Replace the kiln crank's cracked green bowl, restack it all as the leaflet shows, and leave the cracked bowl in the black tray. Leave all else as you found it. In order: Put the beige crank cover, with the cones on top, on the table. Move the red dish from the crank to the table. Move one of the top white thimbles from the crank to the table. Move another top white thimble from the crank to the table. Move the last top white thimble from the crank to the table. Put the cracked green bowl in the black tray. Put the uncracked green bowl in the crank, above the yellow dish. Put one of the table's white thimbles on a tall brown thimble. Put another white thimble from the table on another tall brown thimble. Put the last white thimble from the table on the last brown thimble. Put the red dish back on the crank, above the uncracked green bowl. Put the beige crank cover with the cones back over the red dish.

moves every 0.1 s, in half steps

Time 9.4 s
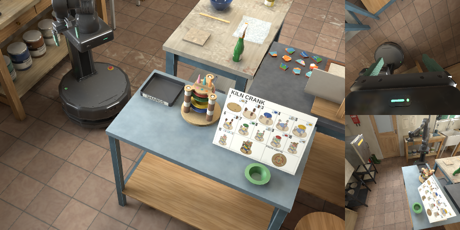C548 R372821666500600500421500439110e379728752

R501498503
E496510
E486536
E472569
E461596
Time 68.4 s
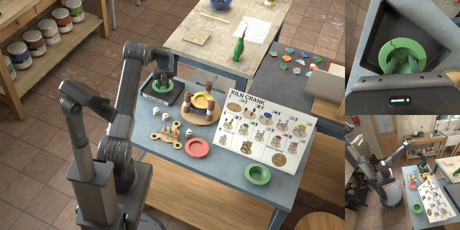C548 R500874635500600500598500519034e472759568

R499516498502500499497
hold
R500500497500498500500
hold
R499500498500500500495
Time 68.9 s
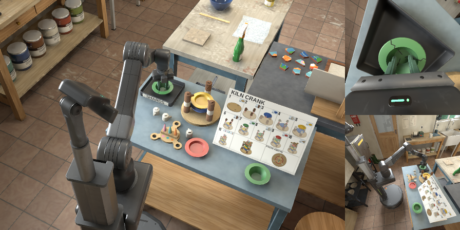C548 R501877635500600500598500520031e472760568

hold
hold
hold
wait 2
R500474497
R502450496500500500497
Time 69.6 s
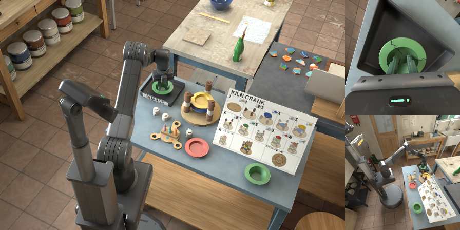C548 R500875635500600500598500519026e472759568

R505438483
R509438470
R518442445
R525452419
R530456405
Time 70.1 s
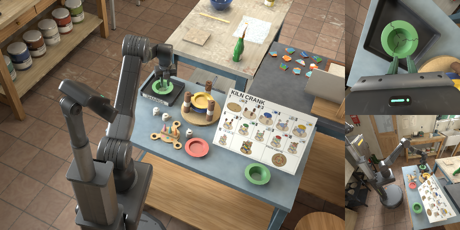C548 R504860624500600500598500519023e473743558

R530456405
R529456405
R530458405
R532460406
R535462406
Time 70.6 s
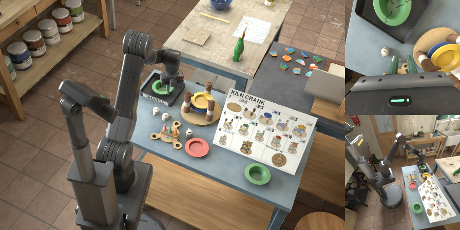C548 R513848598500600500598500519023e477725541

R542470405
R549478407
R557486411
R563496415
R568506418
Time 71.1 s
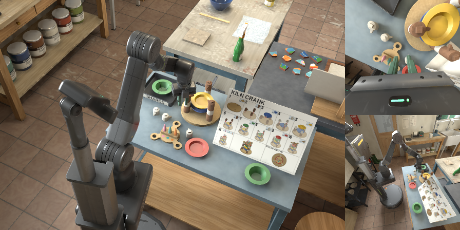C548 R528843573500600500598500519023e484717526

R572512423
R574516426
R575518428
R575518428
R575520428
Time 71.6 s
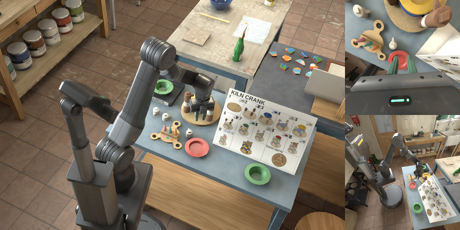C548 R546847555500600500598500519023e497719520

R575520428
R575518428
R575518428
R575518428
R575520428
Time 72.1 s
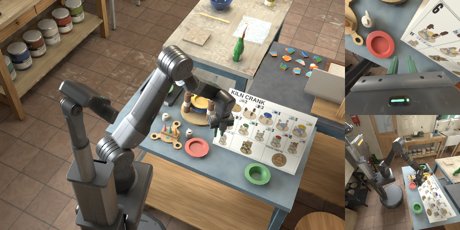C548 R568853535500600500598500519023e513725513

R574518429
R574518429
R575518428
R575518428
R575518428
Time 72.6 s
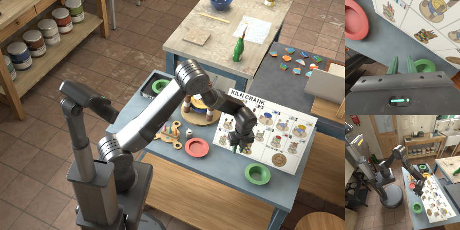C548 R592859513500600500598500519023e528733504

R574520429
R573520432
R566516438
R553514448
R534518465
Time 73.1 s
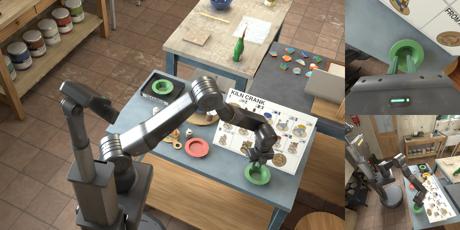C548 R609864497500600500598500519023e541745494

R515520483
R503512495
hold
hold
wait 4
R497500502
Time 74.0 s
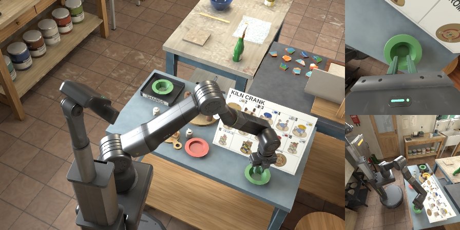C548 R613868494500600500598500519023e543747494

hold
hold
hold
R498514501
R501530504
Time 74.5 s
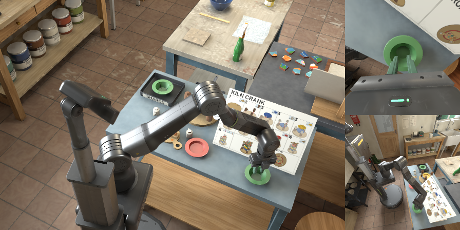C548 R613870494500600500598500519023e543748494

R501536504
R500534503
R497530500
R499520498500500500515
R499508498
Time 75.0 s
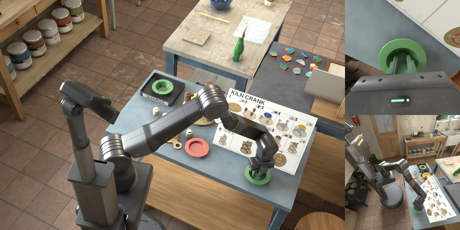C548 R613878495500600500598500519023e547754495

R497502500500502500500
R497498500
hold
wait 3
R496476501
R491456507
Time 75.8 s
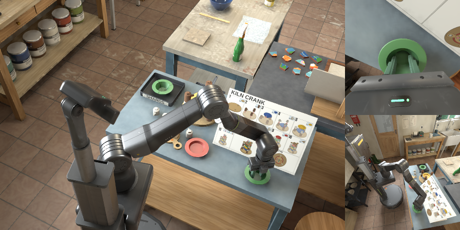C548 R613877495500600500598500518033e546753495

R474446525
R456446548
R443444563
R437446568
R435448569
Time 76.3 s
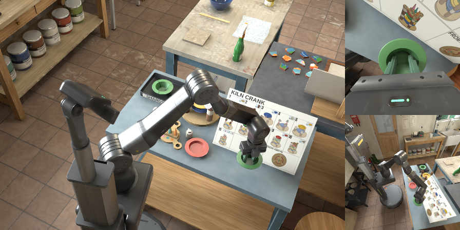C548 R603864506500600500598500519033e534739501

R433448571
R433446571
R433446571
R433448571
R433448571
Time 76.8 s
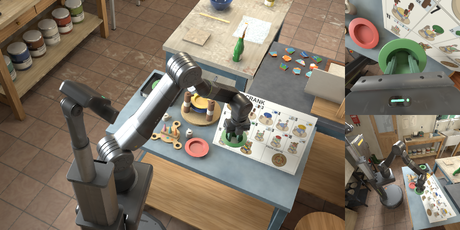C548 R585850526500600500598500518033e518726509

R435446569
R435446569
R433448571
R432448569
R434446568
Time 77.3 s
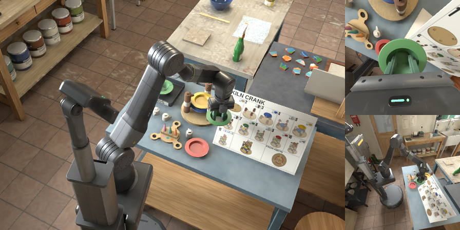C548 R567836546500600500598500518033e501718513

R436448571
R438454577
R445464585
R462482594
R480502600
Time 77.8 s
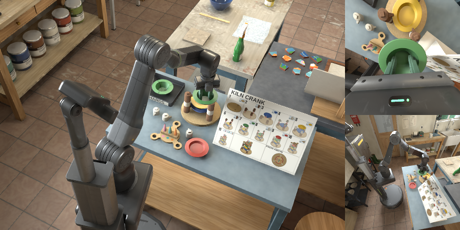C548 R551824570500600500598500518033e491716520

R497520602
R507530599
R511536585
R509536569
R506532543
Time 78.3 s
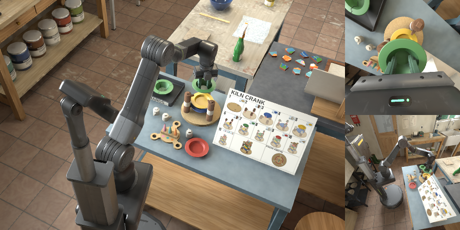C548 R552833596500600499598500518033e496730537

R501526517
R498512501
R499502498
R499498498
hold
hold
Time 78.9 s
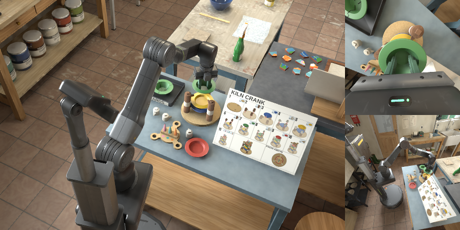C548 R553837598500600500598500518033e497733539

hold
hold
hold
R498496497
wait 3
R497516500
R497536500
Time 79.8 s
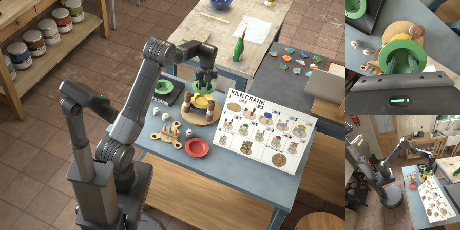C548 R552839598500600500598500518033e497733540

R497546500
R497546500502500499500
R497538500
R499524498
R499518498
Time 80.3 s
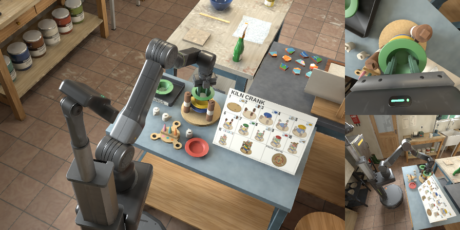C548 R553850598500600500598500518033e499738543

R498514497500500500497
hold
hold
R497498500500498500492
hold
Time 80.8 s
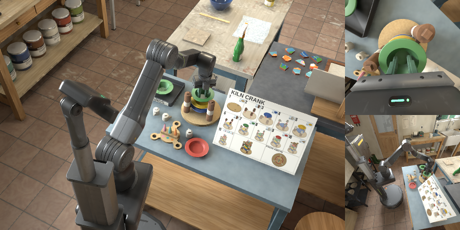C548 R552851598500600500598500519025e499739544

hold
R499498498
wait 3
R499474498
R496450498500500500523
R486438501
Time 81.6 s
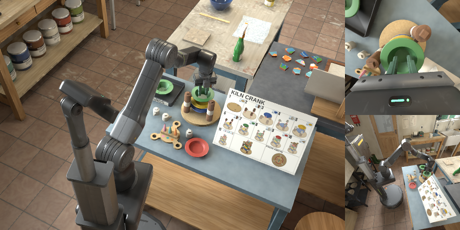C548 R553848598500600500598500519025e498736542

R472442507
R444456516
R417474525
R400490525
R396502516
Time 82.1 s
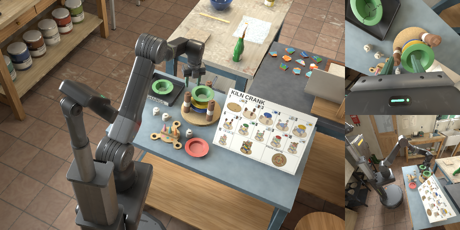C548 R535837603500600500598500519048e487729541

R400524500
R408544486
R414558479
R419564472
R421568468
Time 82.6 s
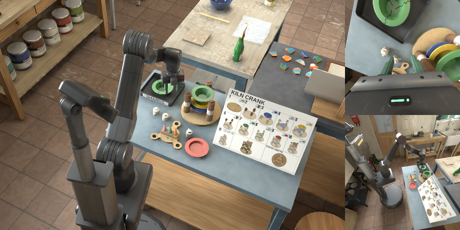C548 R510850600500600500598500519048e476727542

R422566470
R429562475
R439554477
R461542483
R483530491
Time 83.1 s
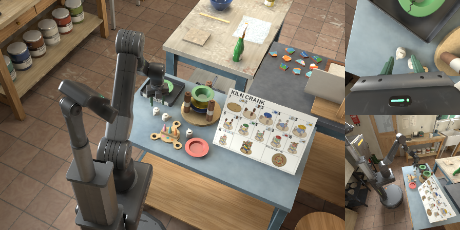C548 R494865594500600500598500519048e468730548

R495516497
hold
hold
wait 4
R502500499
hold
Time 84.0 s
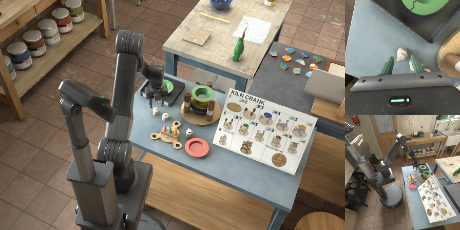C548 R493868594500600500598500519048e468732549

hold
hold
R499514498
R499530498
R499536498
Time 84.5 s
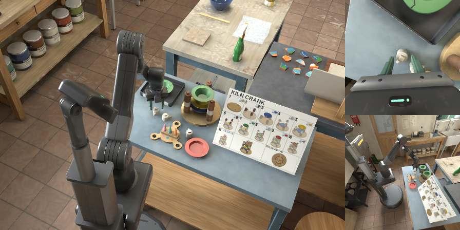C548 R493871594500600500598500519048e469734551

R500534500
R500528497
R500518497
R499508498
R499502498
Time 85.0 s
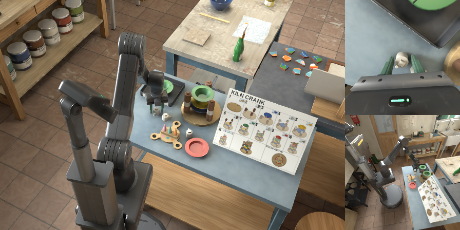C548 R493878594500600500598500519048e470738555

hold
R500498497502500499460
R500498500502500499460
R500498500500500500460
hold
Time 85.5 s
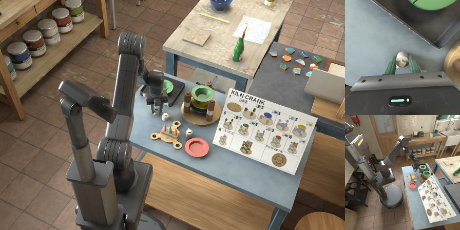C548 R493878594500600500598500519033e469738555

R500498497500500500490
R499498498500500500490
R499498498500500500490
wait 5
R502478499
R507458502
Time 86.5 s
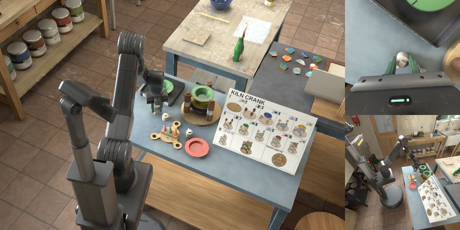C548 R493875594500600500598500519033e469737554

R524442514
R544434529
R557432537
R562432540
R566432542
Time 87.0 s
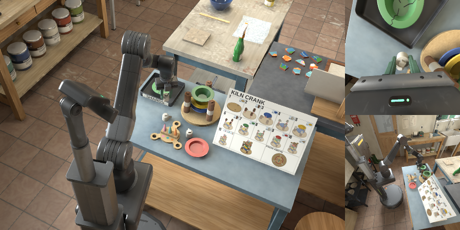C548 R507857603500600500598500519033e474731548

R566432542
R571436538
R576440534
R582446529
R587454523
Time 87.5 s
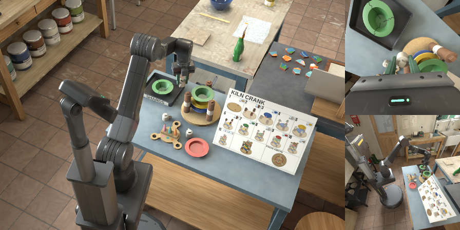C548 R528841613500600500598500519033e483733547

R592462516
R596468511
R597474507
R594480502
R578486502
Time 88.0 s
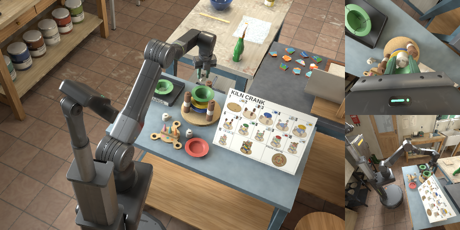C548 R555834616500600500598500519033e497742549

R560494501
R534508501
R513518500
R502512499
hold
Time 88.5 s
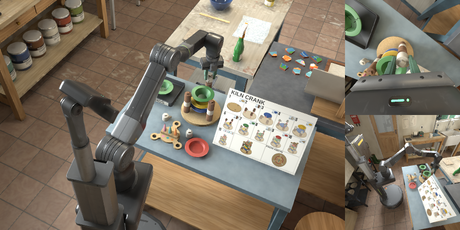C548 R561837616500600500598500519033e502749550

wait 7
R496496498
hold
hold
hold
R498500497
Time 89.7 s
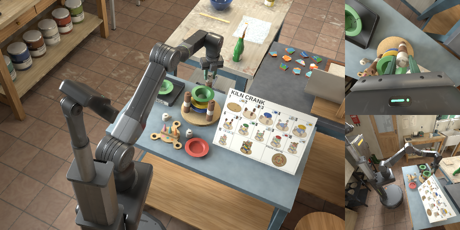C548 R561836616500600500598500519033e502748550

R498506497500498500500
R497508500
R497508500
R497508500
R499508498
